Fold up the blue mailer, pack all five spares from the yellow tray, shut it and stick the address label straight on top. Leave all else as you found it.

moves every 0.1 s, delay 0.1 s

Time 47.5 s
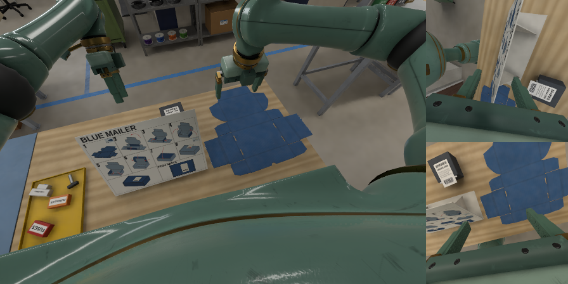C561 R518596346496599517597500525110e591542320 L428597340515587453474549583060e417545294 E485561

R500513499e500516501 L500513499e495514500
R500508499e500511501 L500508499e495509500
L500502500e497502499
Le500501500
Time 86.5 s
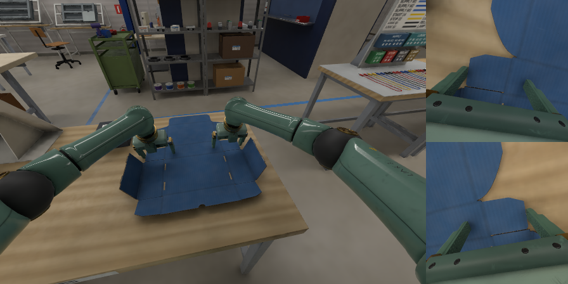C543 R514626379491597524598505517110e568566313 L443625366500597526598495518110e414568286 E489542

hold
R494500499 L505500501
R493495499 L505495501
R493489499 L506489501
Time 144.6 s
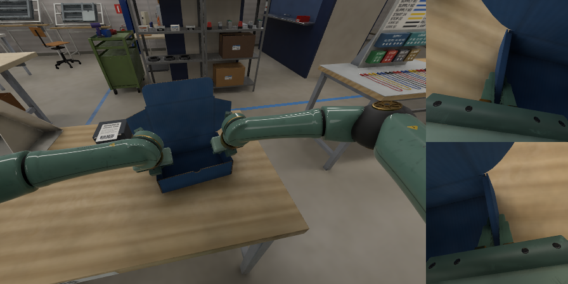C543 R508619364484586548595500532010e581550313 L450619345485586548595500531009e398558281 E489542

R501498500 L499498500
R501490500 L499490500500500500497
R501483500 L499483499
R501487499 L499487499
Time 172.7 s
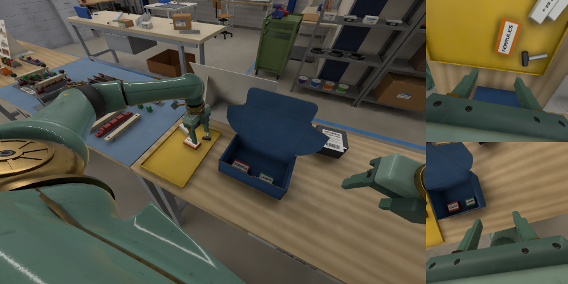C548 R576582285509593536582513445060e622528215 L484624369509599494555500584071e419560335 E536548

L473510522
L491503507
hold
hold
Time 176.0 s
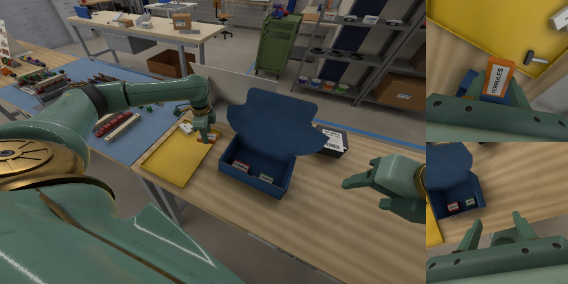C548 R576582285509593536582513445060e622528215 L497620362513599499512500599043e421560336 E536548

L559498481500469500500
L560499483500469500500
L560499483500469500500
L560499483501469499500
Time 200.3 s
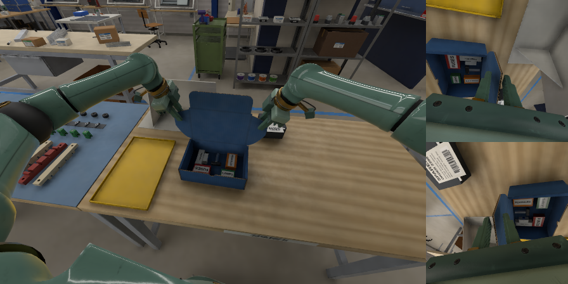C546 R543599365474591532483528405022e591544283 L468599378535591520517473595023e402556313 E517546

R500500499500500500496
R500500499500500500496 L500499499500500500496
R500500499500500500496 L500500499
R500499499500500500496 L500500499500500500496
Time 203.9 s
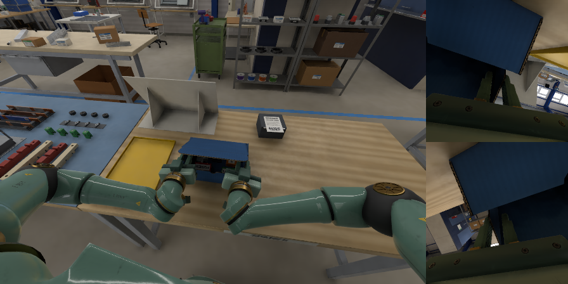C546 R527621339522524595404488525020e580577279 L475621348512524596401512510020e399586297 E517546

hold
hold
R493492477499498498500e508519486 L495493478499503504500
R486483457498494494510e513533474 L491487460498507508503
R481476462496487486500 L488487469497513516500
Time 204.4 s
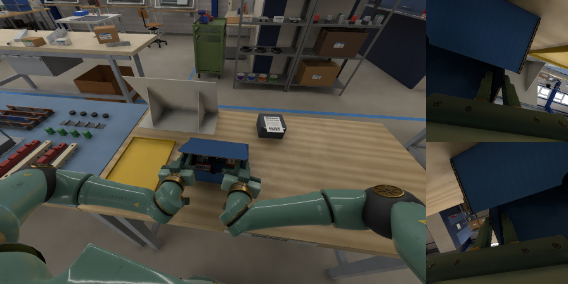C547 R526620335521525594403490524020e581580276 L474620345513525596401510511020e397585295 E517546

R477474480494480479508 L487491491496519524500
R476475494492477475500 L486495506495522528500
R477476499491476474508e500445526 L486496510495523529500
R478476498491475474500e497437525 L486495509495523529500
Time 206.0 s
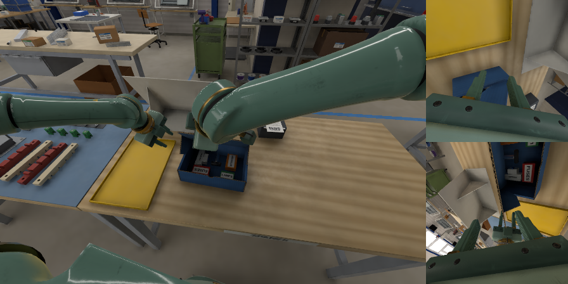C546 R490578335476573565487564424069e569511283 L456615364527589535546455577042e386543302 E517546

R501500499 L510503538494533513507
L521504531495535512500
L533506521496535509507e559507527
L546507510498533506500
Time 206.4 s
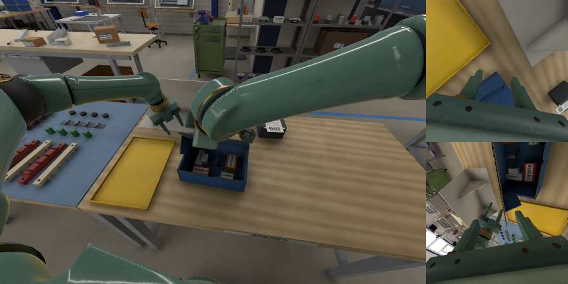C546 R490578335476572565487564424069e569512283 L462616380522597513585474546055e407544317 E517546

L555507501500532504508
L558508497500531503500
L554508496500529502500
L534506497500518501500
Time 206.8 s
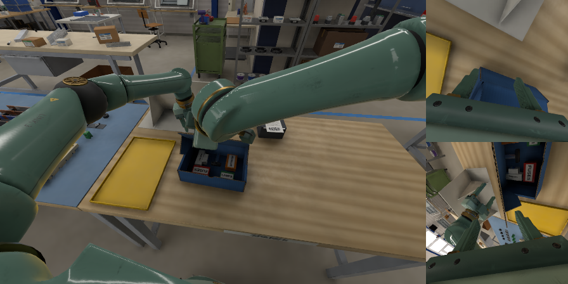C546 R490578335476572565487564424069e569512284 L481619383519598501598481505070e434550325 E517546

L511502498
hold
L498499500501500500500
hold
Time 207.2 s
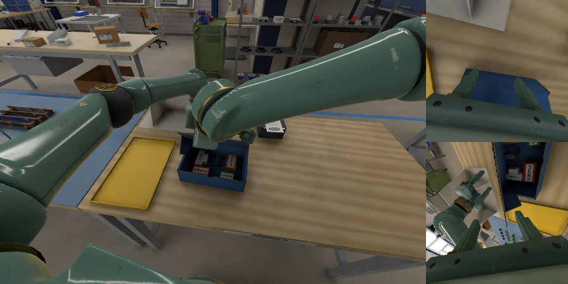C546 R490578335476572565487564424069e569512284 L493621382517598497597482484070e444552325 E517546

hold
R501500500
hold
hold
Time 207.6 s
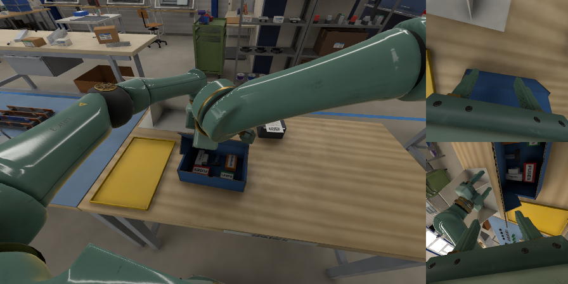C546 R490578335476572565487564424069e569512284 L493621382517598497597482484070e444552325 E517546

hold
R494511500501502500475 L500506495500501500500
R488522502501503500460 L499514491
R487524509500502500462 L497517490500501500500e492504500
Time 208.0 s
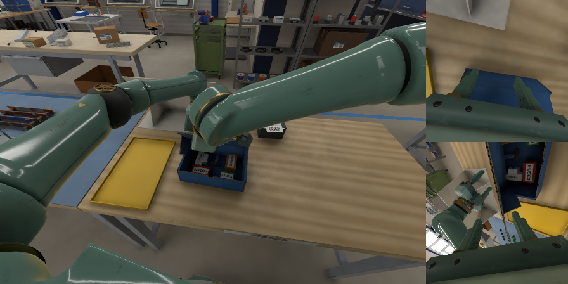C546 R488582336477572566486564425043e567513285 L493623381517598497597482483070e443553325 E517546

R491521515500501500500 L497517490500501500500
R497513510 L499516489500502500500
L499515489
L499509492500501500500
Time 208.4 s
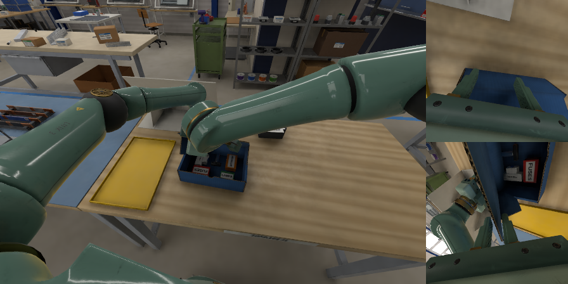C546 R485589340478572566485564425020e562520287 L492631376517598497597483481070e439555324 E517546

R500499500500500500480 L499503494
R500499500
R500500499502500499500
R500503497513500497500
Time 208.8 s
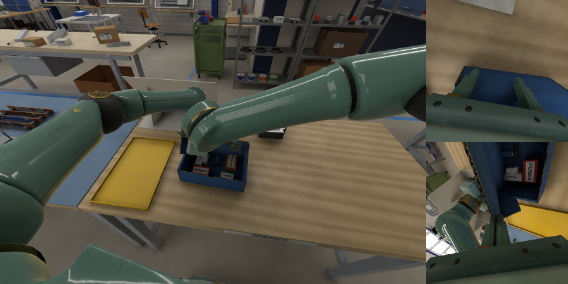C546 R486589340478572566485565425002e562520287 L492632374517598497596482480070e437556324 E517546

R499506495524500495500 L500499499
R499509495529500494500e482525506 Le499500500
R499509496530500494500e487545508
R499510498530500494500e494564507
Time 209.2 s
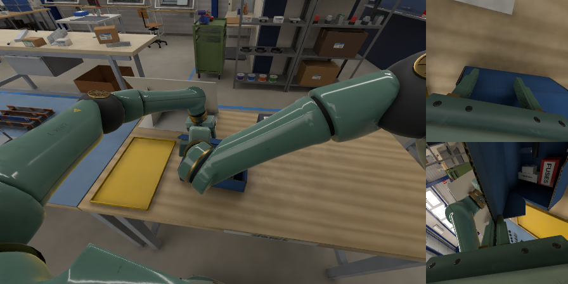C546 R485592338483546587490587452002e557525289 L492632375517598497596482480070e437556324 E517546

R499510499530500494500e498572502
R499511500531500494500e499571496
R500511502530500494500e498564490
R501512502529501494500e497558485
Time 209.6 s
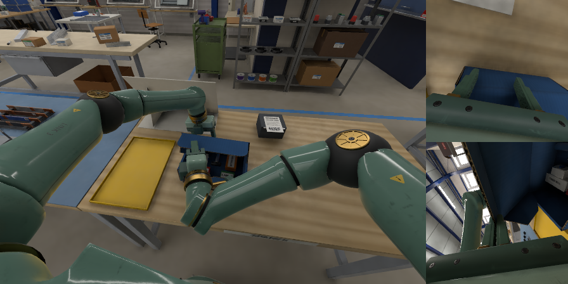C546 R485596337485504599499600496002e556554290 L492632375517598497596483480070e437556324 E517546

R502512503528501494500e495550483
R503512504529501494500e492546480
R503511505526501495500e489541479
R503507503515502497500e492525486
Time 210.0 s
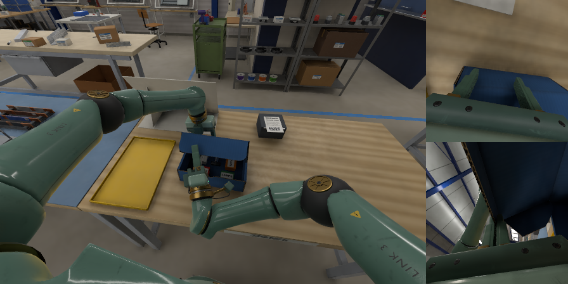C546 R485600338483466593506593535002e553576283 L492632375517598497597482481070e437556324 E517546

R502504501504502499500
hold
R502501501
R502501501499501500514
R503504503499501501512
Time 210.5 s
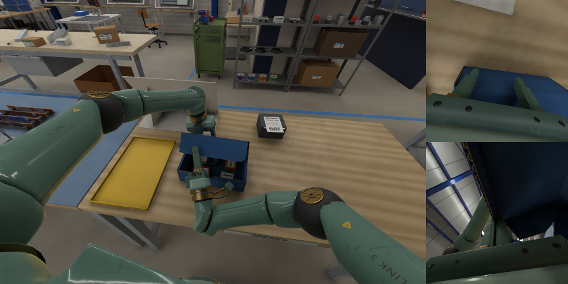C546 R485601339482454587509587548002e551582279 L492632375517598497597482481070e437556324 E517546

R503508505499501501518
R502509505e499508494
R502510505496501500510e502509495
R502512503485501502500e512505498
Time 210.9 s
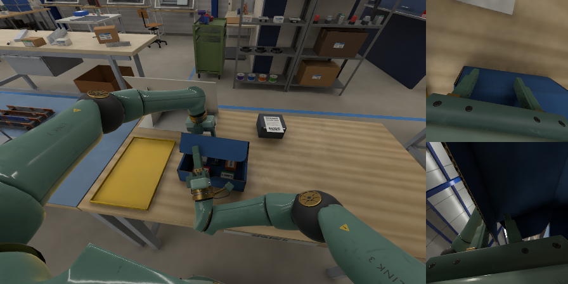C546 R485604340482454587509588547029e550584278 L492632375517598497597482481070e437556324 E517546

R501513501475500505506
R501513500470500507500
R501512498468500506505
R501510497468500506500e518488507
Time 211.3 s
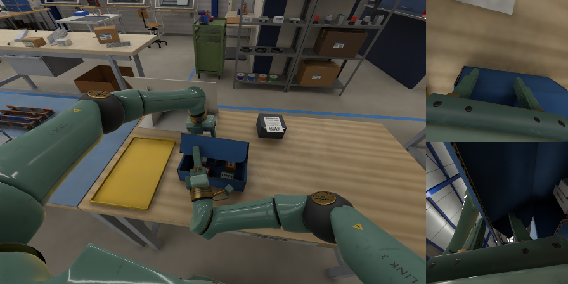C546 R485609341485482597503598519046e557584279 L492632375517598497597482481070e437556324 E517546

R500507496468500506506e515486507
R500506495468500506500e513486507
R499505494468500506507e511486507
R499504493468500507500e509486506
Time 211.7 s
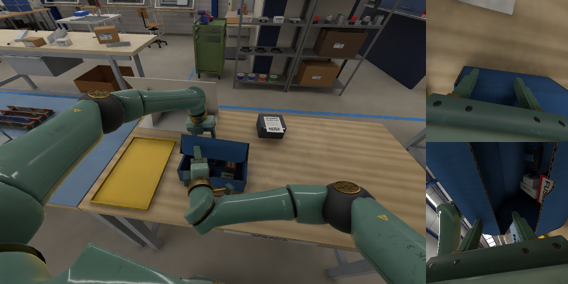C546 R485612338484527595495596472058e564579281 L492632375517598497597482481070e437556324 E517546

R498504491469500507504e507487505
R498508489474500505500e504491504
R498513488480500504500
R498518489488500502500
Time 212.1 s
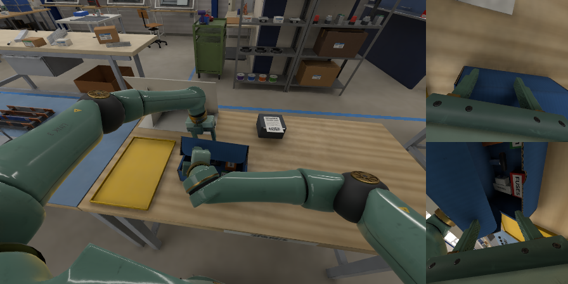C546 R484614334480562576486575435070e567574283 L492632375517598497597482481070e437556324 E517546

R498523490
R498527490
R499528491
R499527491
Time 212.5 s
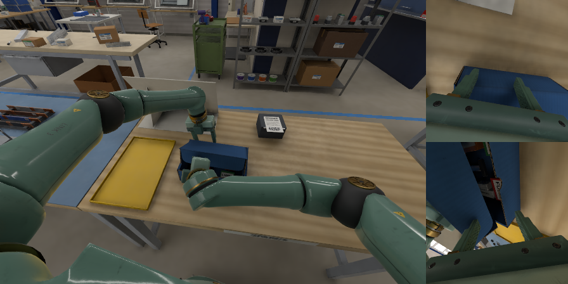C546 R483622329479569570485568428070e566578282 L492632375517598497597482481070e437556324 E517546

R499524491
R499515494
hold
hold
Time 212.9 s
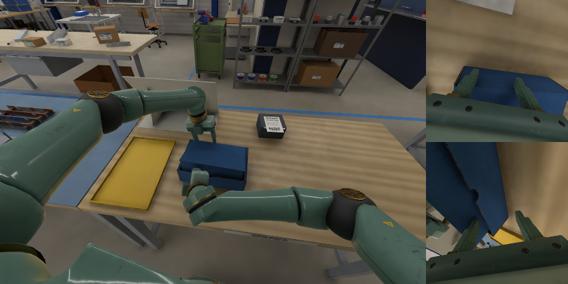C546 R482631325479569569485568428070e565583279 L492632375517598497597482481070e437556324 E517546

hold
L500479500500500501500
R501501501499500500500 L500461497501500502500
L501463482504500506500e485467502
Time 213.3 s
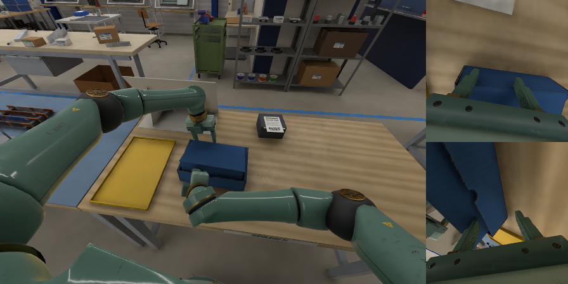C546 R482631325479569569485568428069e565583278 L492629374517599497597483481070e436554324 E517546

L501479465507499510500
L499496457507499510500
R500498497 L497507458505500508500
R503491486 L498510473503500504500
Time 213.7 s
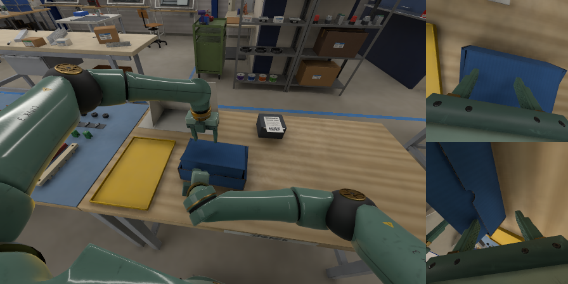C546 R483632325479570569485567428070e565583279 L492619362505600506598496481070e429542325 E517546

R508484475e512500498 L499509489
R517481476e519497498 L500509496
R525480481e526496497 L499511497
R530481487e530494496 L500511498
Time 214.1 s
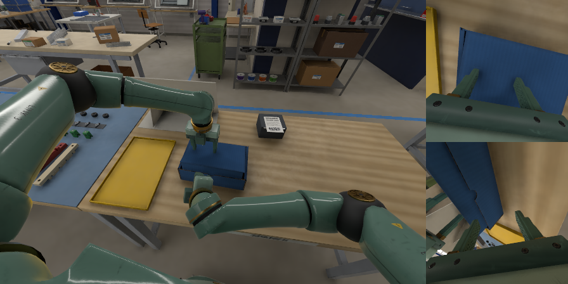C546 R485627318479570569485567427070e570583278 L491622355502600509598500481070e428542324 E517546

R533481491e532492495 L500510498
R533482492e533490494 L500508499
R531483492e531489494 L500507499
R520489495 L500506499
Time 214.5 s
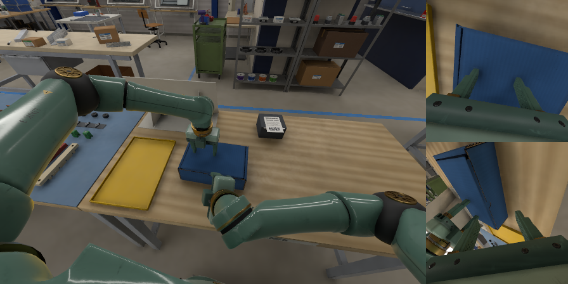C546 R498619313479570569485567427070e584580276 L491626355502600509598500480070e429544324 E517546

L500506499
hold
hold
hold
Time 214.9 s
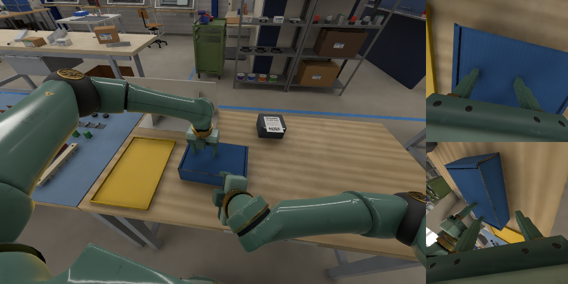C546 R505615311479570569485567427070e589578275 L491627355502600509598500480070e429545324 E517546

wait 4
R499499500 L500504499
hold
hold
hold
R518500519502501498496 L498482501500500500497
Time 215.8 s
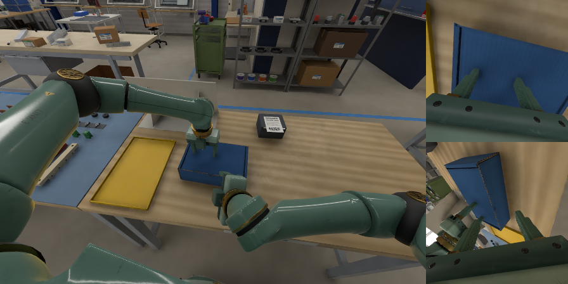C546 R505615311479570569485567427070e589578275 L491627355502600509598500480070e429545324 E517546

R536500537503502496492 L493462504500500500481
R543499543503503495500 L480462515502500499500
R542498543504503495495 L466476524504500499481e473488493
R542498544504503495500e520481495 L457487530505500499500e471494491
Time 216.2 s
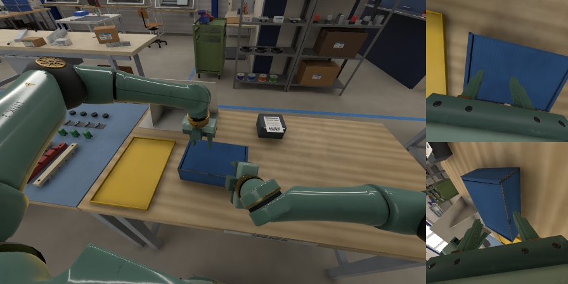C546 R515615321483568571486570430062e597573273 L489617356502599510598500480051e423539323 E517546

R542499543503503495496e516482496 L458493530505500499500
R542499542503503495500e512486496 L474496518
R542499542504503495496e509489497 L492499505
R543498542504503495500e506490499
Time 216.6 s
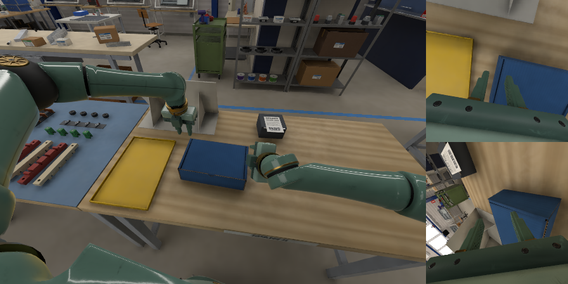C546 R536615343493565575489575434053e604565271 L471612369504599516598499480032e413538320 E517546

R542499542503503495496e503492501
R541498542504503495500e500493503
R541499542504503495495e496494505
R541498542504503496500e493495507
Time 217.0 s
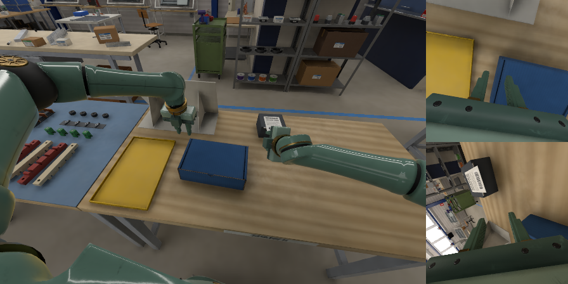C546 R554614362501561579492579439045e605561271 L471612369504599517598500480032e413538320 E517546

R538502539503503496500
R524517525502502497500
R508529511
R500523502
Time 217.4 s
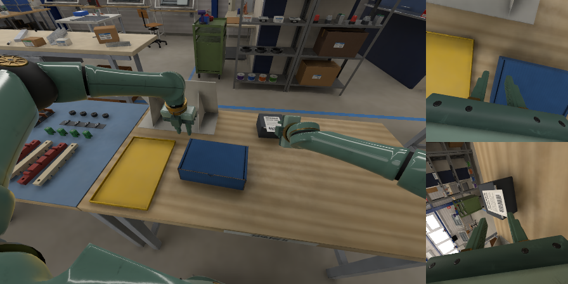C546 R570617378507558581494582443040e601561274 L471612369503599517598500480032e412538320 E517546

hold
hold
hold
hold
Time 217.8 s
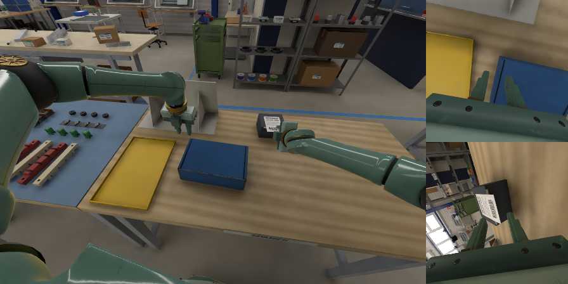C546 R570622379508557582494582443040e598565275 L471612369504599517598500480032e413538320 E517546

hold
L499499499
hold
L499500499
hold
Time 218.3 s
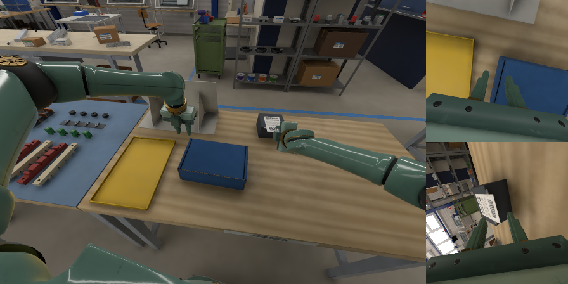C546 R570622379508557582494582443040e598565275 L471612369504599517598500480032e412538320 E517546

hold
hold
R502504507500499500500
R503508514500498500497
R504508517
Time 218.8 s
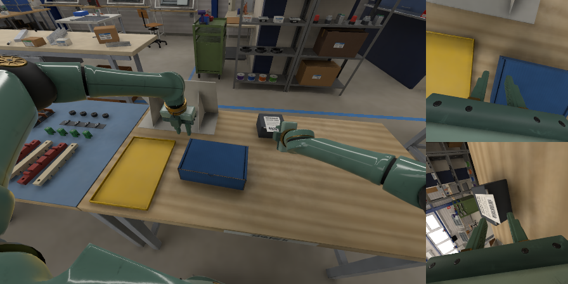C546 R570623379507557582494582443040e597565276 L471612369504599517598500480032e412538320 E517546

R504507517
R502505517
R501502517
R501500511
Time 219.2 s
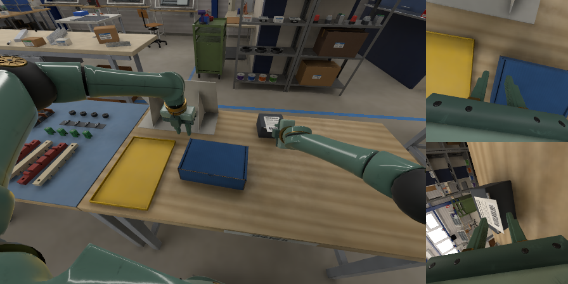C546 R572626388506557582495582443037e589566280 L471612369503599517598500480032e412538320 E517546

hold
hold
R500499499500500500494
hold
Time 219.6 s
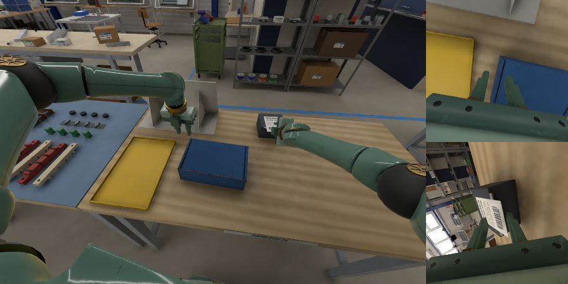C546 R572627391506557582495582443037e585566282 L471612369504599517598500480032e412538320 E517546

R500499500500500500494
hold
R500499500500500500494
R500500500
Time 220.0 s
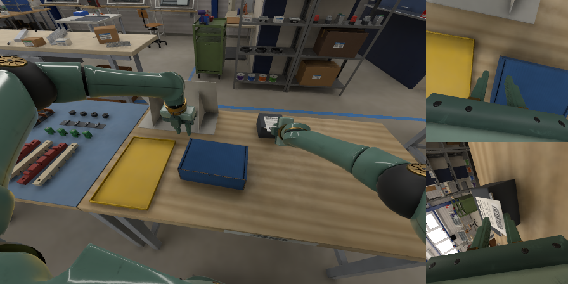C546 R572626391506557582495582443027e585566282 L471612369504599517598500480032e412538320 E517546

R500500501501500500494
hold
R500501501500500500495
R500500500
